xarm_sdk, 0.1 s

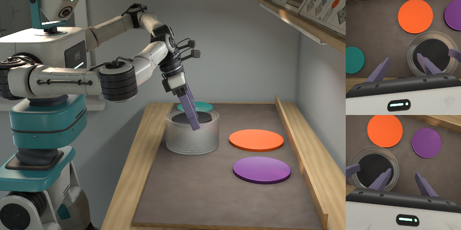R 515 -17 139, 36 4 -93, 12 -99 0, 86. L 489 193 138, 36 5 -93, 13 -99 0, 98. Base. Camera 597 -1339 603, -11 94 -32, 99 11 -2
right.set_servo_cartesian([515.1, -16.8, 139.3, 179.9, -21.4, 7.0])
right.set_gripper_position(569)
left.set_servo_cartesian([489.0, 192.8, 138.5, 179.9, -21.5, 7.3])
left.set_gripper_position(650)
base.move(0.0, 0.0, 0.0)

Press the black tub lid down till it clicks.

right.set_servo_cartesian([514.6, -15.6, 137.8, 179.7, -13.8, 7.1])
right.set_gripper_position(660)
left.set_servo_cartesian([488.5, 190.9, 138.0, 180.3, -14.0, 7.2])
left.set_gripper_position(655)
